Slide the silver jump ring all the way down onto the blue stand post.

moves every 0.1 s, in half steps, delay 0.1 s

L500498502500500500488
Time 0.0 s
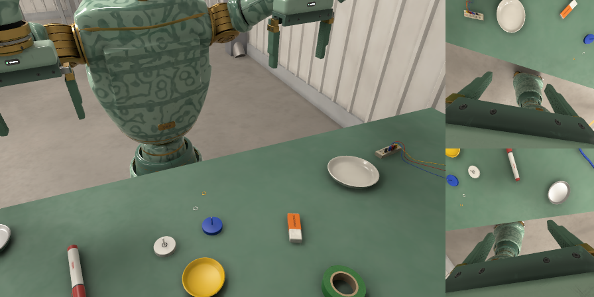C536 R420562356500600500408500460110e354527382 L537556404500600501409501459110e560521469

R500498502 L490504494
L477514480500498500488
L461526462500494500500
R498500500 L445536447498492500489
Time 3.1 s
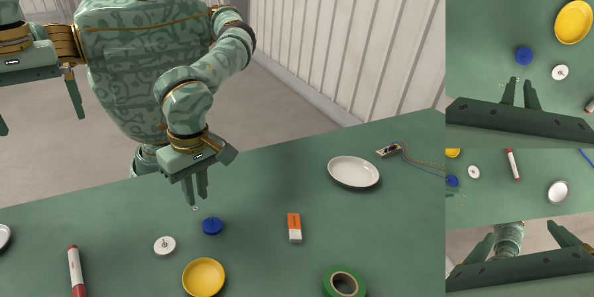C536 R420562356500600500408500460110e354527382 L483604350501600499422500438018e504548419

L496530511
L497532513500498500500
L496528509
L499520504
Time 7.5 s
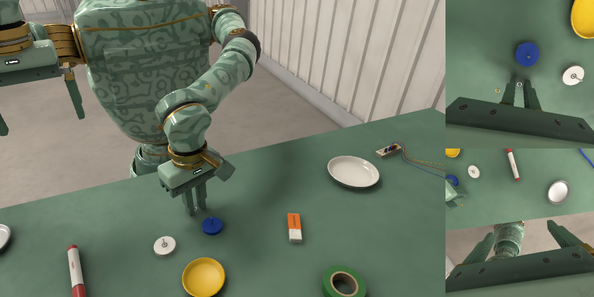C536 R420562356500600500408500460110e354527382 L481614352501600499422500437015e507553420

hold
L500500500500500500497
hold
L498500502498500500497
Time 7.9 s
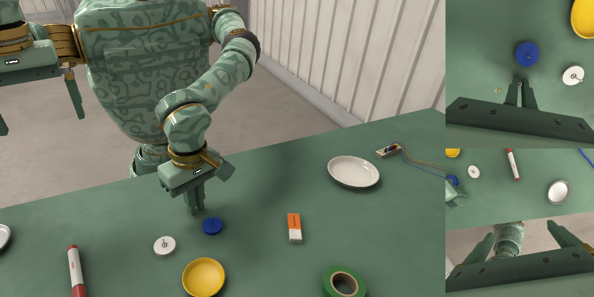C536 R420562356500600500408500460110e354527382 L481614352501600499422500437009e507553420

hold
L500500500500500500505
L502500500
hold
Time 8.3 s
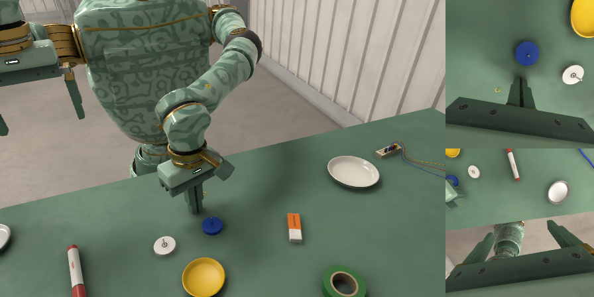C536 R420562356500600500408500460110e354527382 L481614352501600499422500437005e507553420

hold
L502498500
L503496497
L503496495
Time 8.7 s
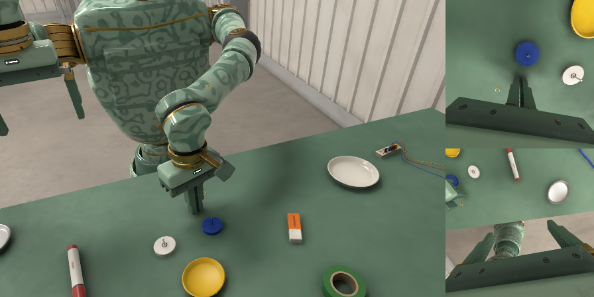C536 R420562356500600500408500460110e354527382 L481614352501600499422500437005e507553420

L503496495
L503496497
L503498497
hold
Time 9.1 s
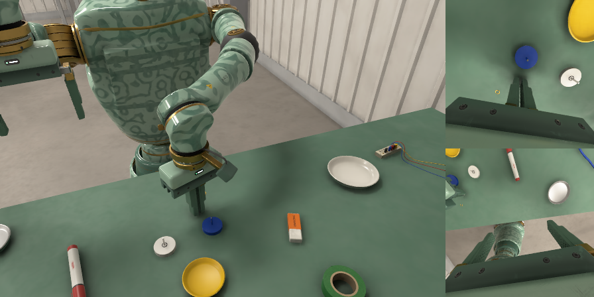C536 R420562356500600500408500460110e354527382 L482613351501600499422500437005e506553419

hold
hold
L500498502500500500495
hold
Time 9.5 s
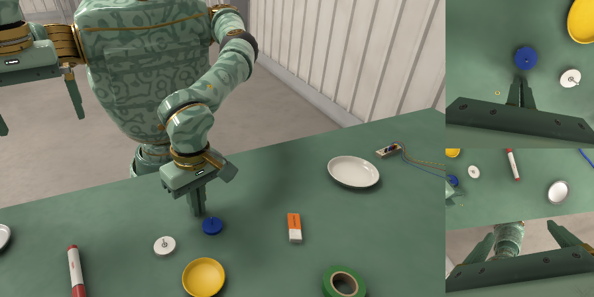C536 R420562356500600500408500460110e354527382 L483613350501600499422500437005e505553419

hold
hold
hold
hold
L500492500495500505500
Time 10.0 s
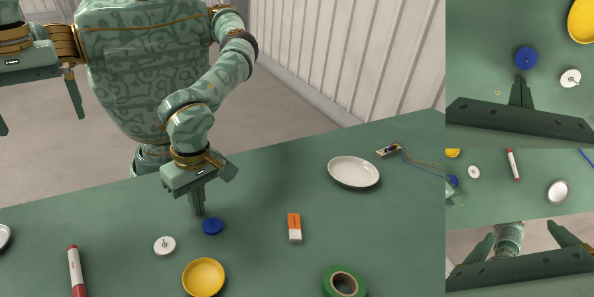C536 R420562356500600500408500460110e354527382 L483613351501600499422500437000e505553419

L500480500490500512500
L500468500484500520500
L500460500481500525500
L502456498478502529500
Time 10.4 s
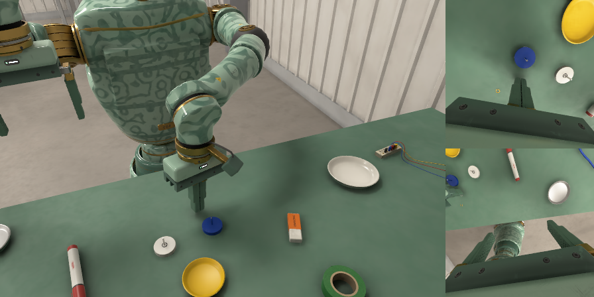C536 R420562356500600500408500460110e354527382 L483609350491599490423487438000e519550422

L505456493478502529500
L511464485478500529500
L517474476478500529500
L524486470478500529500
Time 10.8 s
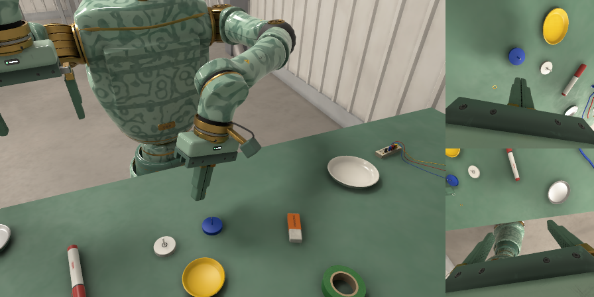C536 R420562356500600500408500460110e354527382 L484601348473593476427464442000e529551426

L526494468478502529500
L526500468478500529500
L526506468480500529500
L521512473481500525500
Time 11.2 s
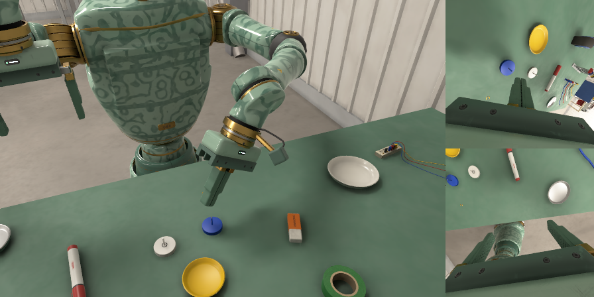C536 R420562356500600500408500460110e354527382 L489600342454581463437441450000e537559430

L516516480482500522500
L512514487485500518500
L508512492490500512500
hold
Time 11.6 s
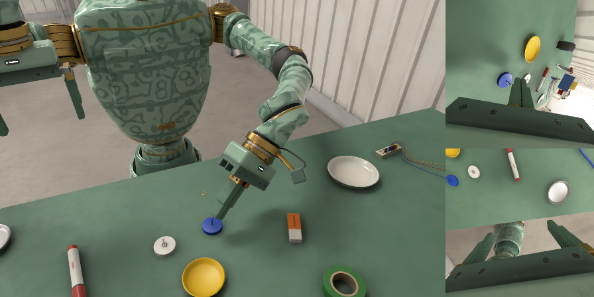C536 R420562356500600500408500460110e354527382 L493603337441566453448425459000e539570433

L500502500497498503500
hold
L500500502500500500500
hold
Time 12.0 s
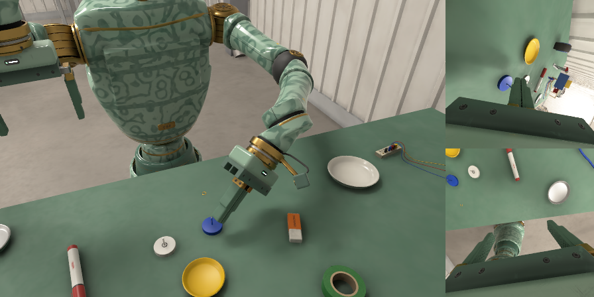C536 R420562356500600500408500460110e354527382 L493604336440564452450423460000e539571434

L498498500
hold
L495502505
L490506510
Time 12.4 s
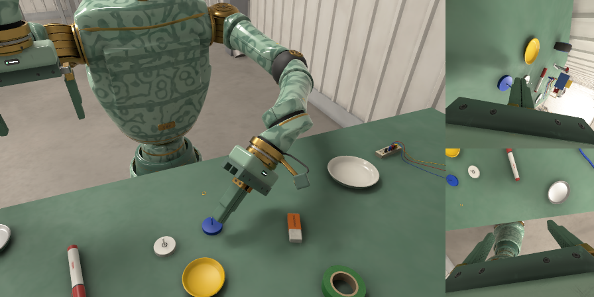C536 R420562356500600500408500460110e354527382 L493604336440564452450423460000e539571434

L492508510e510498506
L495506507
L499504504
L498504502
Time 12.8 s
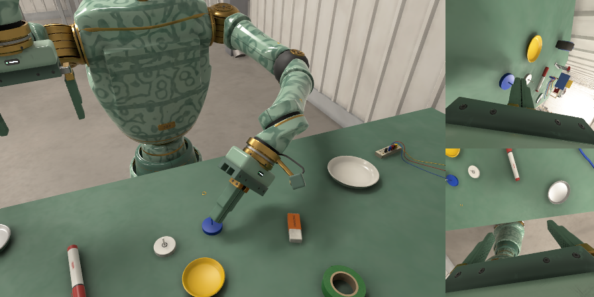C536 R420562356500600500408500460110e354527382 L491606338440564452450423460000e540571435

hold
hold
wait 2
L498500502
L498502502
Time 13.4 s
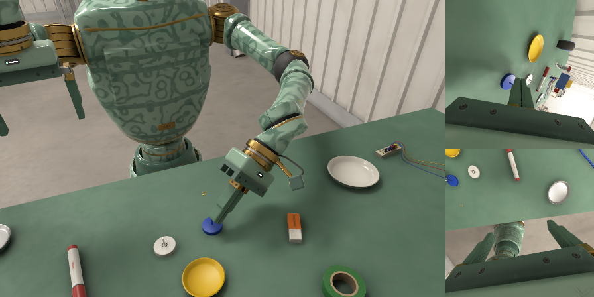C536 R420562356500600500408500460110e354527382 L491606338440564452450423460000e540571435

L500506502
L500506502
L500506500
L500506500
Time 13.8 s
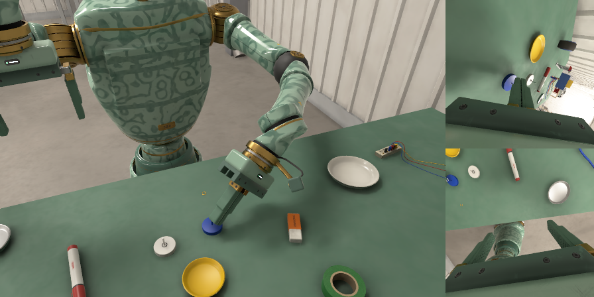C536 R420562356500600500408500460110e354527382 L491608338440564452450423460000e540572435

L500508502
L500508502
L500506502
hold
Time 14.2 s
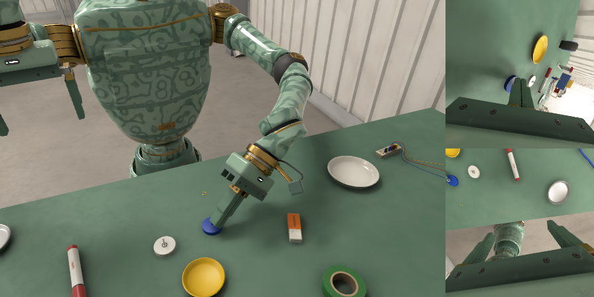C536 R420562356500600500408500460110e354527382 L491610338440564452450423460000e540573435

L498500500
hold
hold
L500496502500500500510
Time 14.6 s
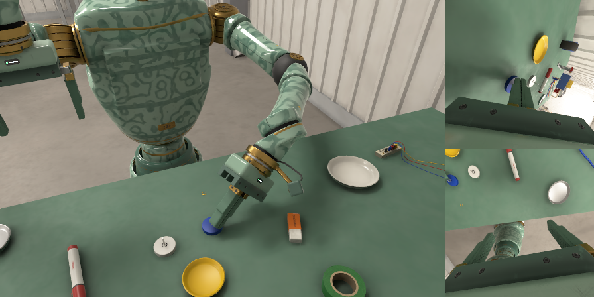C536 R420562356500600500408500460110e354527382 L491610338440564452450423460000e540573435

L500494502500500500507
L504494501
L508494498
L514490499
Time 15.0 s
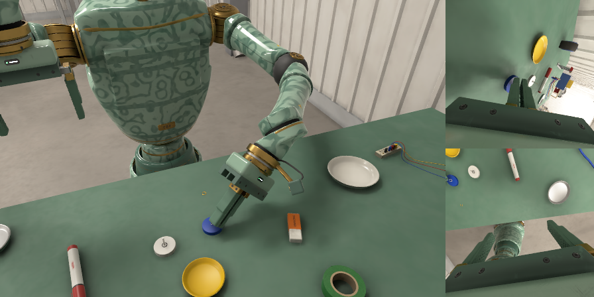C536 R420562356500600500408500460110e354527382 L492609338440564452450424460004e540573435

L517484502
L522474507
L528460508500500500526
L533442511
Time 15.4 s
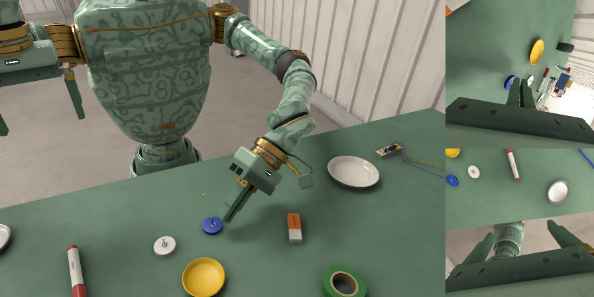C536 R420562356500600500408500460110e354527382 L496605339440564452450423460004e542571436

L534432513500500500524
L528438514
L521452512
L510470506
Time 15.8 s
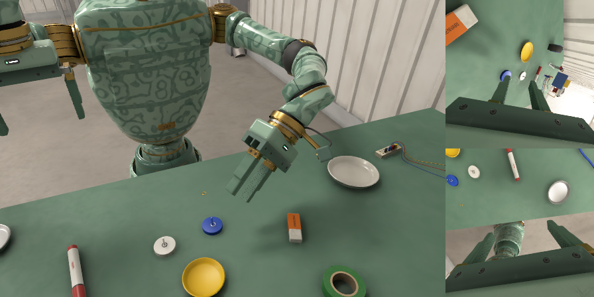C536 R420562356500600500408500460110e354527382 L503593341441564452450423460040e546565438

hold
hold
L500500502
hold
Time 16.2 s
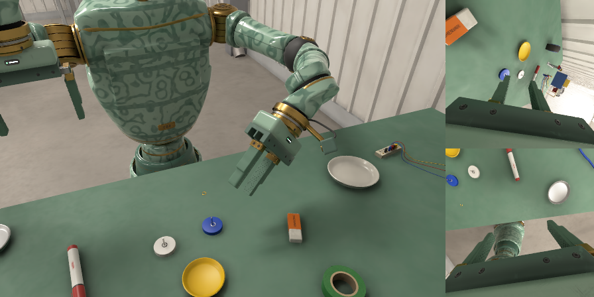C536 R420562356500600500408500460110e354527382 L503590341440564452450423460040e547564438

hold
hold
hold
hold
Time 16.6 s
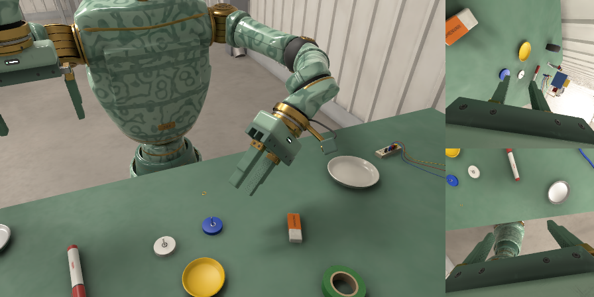C536 R420562356500600500408500460110e354527382 L503590342440564452450423460040e547564439

hold
hold
hold
hold
